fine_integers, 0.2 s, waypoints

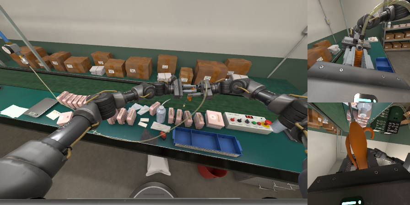R 630 -221 323, 8 97 -23, -94 -1 -35, 41. L 610 -234 359, -1 -100 -1, -93 1 -37, 21. Base. Head 0 46. Camera 132 1 737, 70 0 -72, 0 -100 0
62993,-22116,32317,-15046,11204,7880,4082,60960,-23448,35898,10007,-14923,14756,2076,0,0,0,-8,7997

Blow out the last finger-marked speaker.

61839,-24865,32099,-14982,11309,7883,3655,59803,-26199,36070,10008,-14885,14879,712,0,0,1,-10,7997
